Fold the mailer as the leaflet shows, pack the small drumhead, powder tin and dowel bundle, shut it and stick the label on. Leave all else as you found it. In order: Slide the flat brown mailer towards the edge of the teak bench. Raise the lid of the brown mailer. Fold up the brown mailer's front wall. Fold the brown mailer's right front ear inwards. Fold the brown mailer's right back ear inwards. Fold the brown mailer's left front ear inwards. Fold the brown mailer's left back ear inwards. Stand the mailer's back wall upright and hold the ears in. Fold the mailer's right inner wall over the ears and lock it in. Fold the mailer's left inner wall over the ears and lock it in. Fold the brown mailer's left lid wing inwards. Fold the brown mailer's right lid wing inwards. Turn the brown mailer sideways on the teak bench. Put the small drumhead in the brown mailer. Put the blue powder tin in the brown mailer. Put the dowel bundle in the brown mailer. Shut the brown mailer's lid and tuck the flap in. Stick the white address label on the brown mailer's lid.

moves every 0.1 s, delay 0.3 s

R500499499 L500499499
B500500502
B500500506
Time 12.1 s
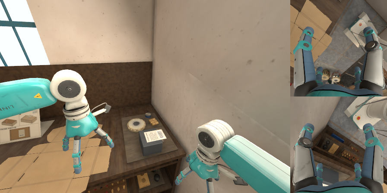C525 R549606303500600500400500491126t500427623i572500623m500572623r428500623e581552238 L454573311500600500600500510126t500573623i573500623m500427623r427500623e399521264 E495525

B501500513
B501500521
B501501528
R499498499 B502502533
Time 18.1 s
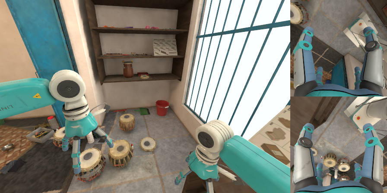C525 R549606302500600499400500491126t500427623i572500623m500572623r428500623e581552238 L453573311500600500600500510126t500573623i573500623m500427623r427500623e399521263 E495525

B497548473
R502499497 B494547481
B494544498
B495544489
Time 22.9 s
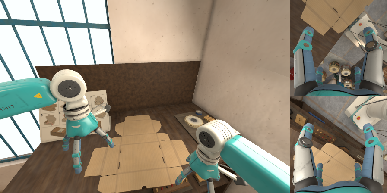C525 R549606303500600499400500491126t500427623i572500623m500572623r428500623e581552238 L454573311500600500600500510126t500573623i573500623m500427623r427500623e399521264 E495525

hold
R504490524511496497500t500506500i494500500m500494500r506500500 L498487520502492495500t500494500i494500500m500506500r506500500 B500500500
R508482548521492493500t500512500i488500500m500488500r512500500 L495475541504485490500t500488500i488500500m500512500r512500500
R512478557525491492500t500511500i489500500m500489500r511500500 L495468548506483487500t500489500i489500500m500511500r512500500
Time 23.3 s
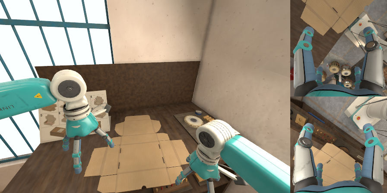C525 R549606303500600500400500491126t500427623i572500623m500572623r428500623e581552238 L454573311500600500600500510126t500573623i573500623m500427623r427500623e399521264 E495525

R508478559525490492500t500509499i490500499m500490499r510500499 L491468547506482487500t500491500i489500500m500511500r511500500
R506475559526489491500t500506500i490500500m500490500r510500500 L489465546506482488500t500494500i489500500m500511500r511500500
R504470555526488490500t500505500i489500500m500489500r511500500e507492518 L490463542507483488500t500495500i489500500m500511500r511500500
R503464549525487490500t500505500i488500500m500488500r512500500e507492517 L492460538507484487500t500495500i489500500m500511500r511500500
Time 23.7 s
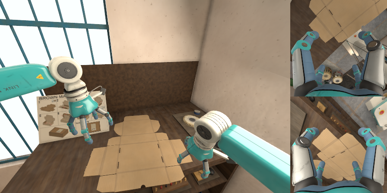C525 R553598327508594533403515481105t500440623i559500624m500559624r441500624e585549247 L451561330516598510593482532106t500560623i560500623m500440623r441500623e399516268 E495525

R503460547525487489500t500506500i490500500m500490500r510500500e509490517 L492458537507485487500t500494500i490500500m500510500r509500500
R501458546525487488500t500508500i496500500m500496500r504500500e509489518 L492458538507486488500t500492500i496500500m500504500r504500500
R499457545524486488500t500509500i497500500m500497500r503500500e509488518 L491457538507486488500t500491500i497500500m500503500r503500500
R496454541524485487500t500501500i494500499m500494499r506500499 L490456534508486488500t500500499i494500499m500506499r506500499
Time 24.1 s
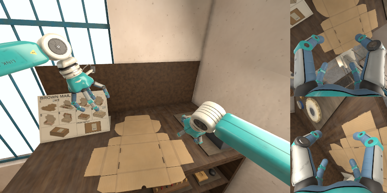C525 R554585348512577563410535474088t500446623i547500623m500547623r453500623e588546253 L448546346528593523579464549088t500554624i548500624m500452624r452500623e399511271 E495525

R492450536524484485500t500511499i476500495m500476495r524500495 L490457529508487488500t500489499i476500495m500524495r524500495
R488448531524483483500t500503500i501500500m500501500r499500500 L494472517505492493500t500497500i499500500m500501500r501500500
R485447529524482482500i506500501m500506501r494500501 L498489506i506500501m500494501r494500501
R482447526524481481500 L500499500500500500500
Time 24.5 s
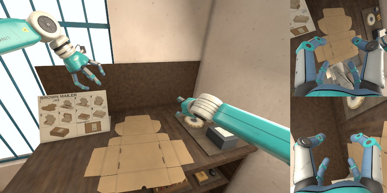C525 R553566367507547588425561473074t500453623i541500623m500541623r459500623e591540261 L444528362538584539560445558075t500547623i541500623m500459623r459500623e401504275 E495525

R479448521524481480500
R474449515523480478500i502500500m500502500r498500500
R472451510523480476500
R471456506523480475500
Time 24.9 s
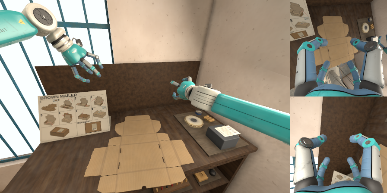C525 R544540381486510599457589485071t500457623i542500623m500542623r458500623e595532271 L443524366540581543555441560071t500543623i542500623m500458623r458500623e401502276 E495525

R471462502521480474500
R471467498520480472500
R472472495519480471500
R476482493518480470500e476509501
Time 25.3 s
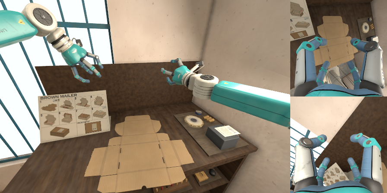C525 R531521384457489590494599509072t500457623i543500623m500543623r457500623e596525278 L443524365540581543555441560072t500543623i542500623m500458623r458500623e401502276 E495525

R480489491517481470500
R484494490516481469500
R489498491514481468500
R495503492512482467500
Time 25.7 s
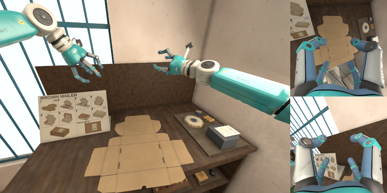C525 R521513383432491572525590535072t500457623i543500623m500543623r457500623e590526280 L443524365540581543555441560072t500543623i542500623m500458623r457500623e401502276 E495525

R501507493511483466500
R509510494510484464500
R517511495508485464500
R528510497505487463500
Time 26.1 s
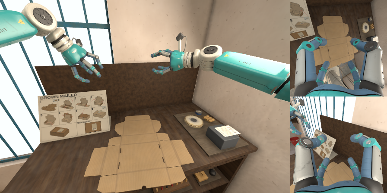C525 R517515378415520549551557564072t500457623i543500623m500543623r457500623e594513288 L443523365540581543555441560072t500543623i542500623m500458623r457500623e401502276 E495525

R537509498503488462500
R545507499502489462500
R545506499501491464500
R529502499500495477500
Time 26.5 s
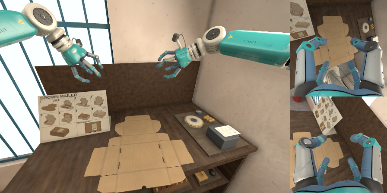C525 R528521377429561536558520579072t500457623i543500623m500543623r457500623e598497294 L443523365540581543555441560072t500543623i542500623m500458623r457500623e401502276 E495525

R510499499
R501499499
hold
hold
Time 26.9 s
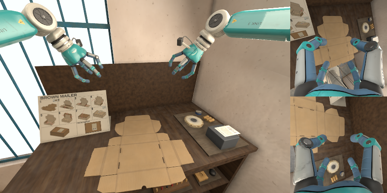C525 R541523377451581532554500584072t500457623i543500623m500543623r457500623e599488296 L443523365540581543555441560072t500543623i542500623m500458623r457500623e401502276 E495525

hold
R499498498 L500497498
R499497497
hold
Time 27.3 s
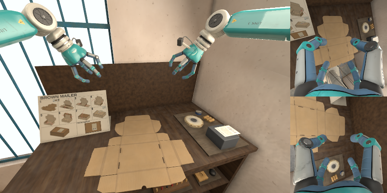C525 R541523377451581532554500584072t500457623i543500623m500543623r457500623e599487296 L443523365540581543555441560072t500543623i542500623m500458623r457500623e401502276 E495525

L501498499
hold
hold
R500499499 L500499498
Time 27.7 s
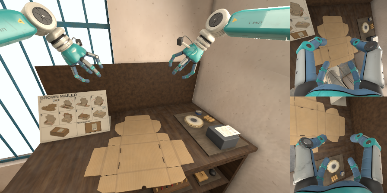C525 R541523377451581532554500584072t500457623i543500623m500543623r457500623e600487296 L443523365540581543555441560072t500543623i542500623m500458623r457500623e401502276 E495525

R500502499 L500501498
R500505499e500507500 L499505499e498506500
R500509499e501511500 L500510499e497509500
R500513499e501514500 L500513499e496511500
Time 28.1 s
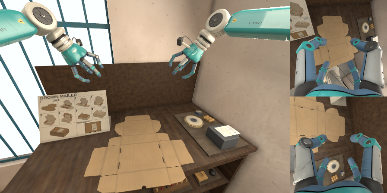C525 R541523377451581532554500584072t500457623i543500623m500543623r457500623e600487296 L443523365540581543555441560072t500543623i542500623m500458623r457500623e401502276 E495525

R500514499e501515500 L501514499e497512500
R500519498e501519500 L500519499e497516499
R500522499e500521500 L500521499e497518499
R500524499e500522500 L500524499e497520499
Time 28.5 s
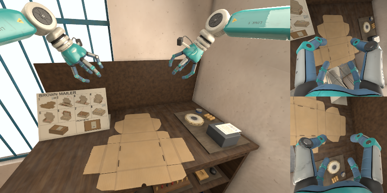C525 R541523377451581532554500584072t500457623i543500623m500543623r457500623e600487296 L443523365540581543555442560072t500543623i542500623m500458623r457500623e399500276 E495525

R500523499e500522500 L500523499e497520499
R501521499e501521500 L500521499e498519500
R500519498e501521500 L500518499e498519500
R500519499e500522500 L500520499e498520500
